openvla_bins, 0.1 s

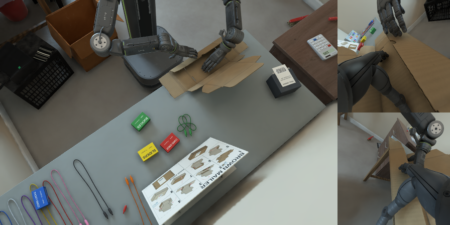R 79 -309 1314, 5 32 94, 99 -17 0, 81, tips 12 -31 89, 18 110 90, 4 111 90, -7 111 86, -26 105 70. L 244 -278 1335, -2 35 94, 79 -57 23, 81, tips 13 32 88, 18 -110 90, 3 -112 90, -11 -111 87, -26 -105 69. Base. Camera 1939, 1 -33 -94

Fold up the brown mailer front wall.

128 128 128 128 128 128 255 128 128 128 128 128 128 128 128 128 128 128 128 128 128 128 128 128 128 128 128 128 255 128 128 128 128 128 128 128 128 128 128 128 128 128 128 128 128 128 128
